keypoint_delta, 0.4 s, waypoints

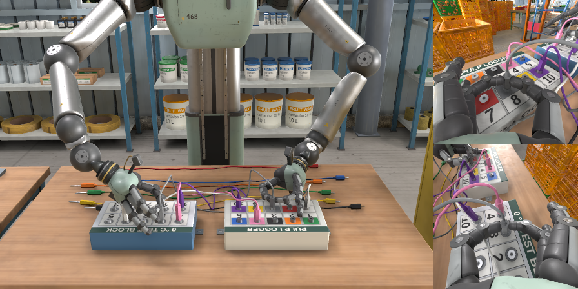R -153 575 975, 81 55 -20, -22 -2 -98, 8, tips 0 -15 130, 23 78 145, 0 11 131, -23 77 145. L 142 589 1031, -52 21 -83, -83 11 55, 6, tips 0 15 132, 23 -77 145, 0 -9 132, -23 -76 147. Base. Camera 671, -1 38 92, 100 2 0

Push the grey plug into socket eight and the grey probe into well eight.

R500501499498503506496504497t500499501i500500500m500500501r500500500 L502500499497508505504506500t500504497i500479487m500494496r500479488 B500500500
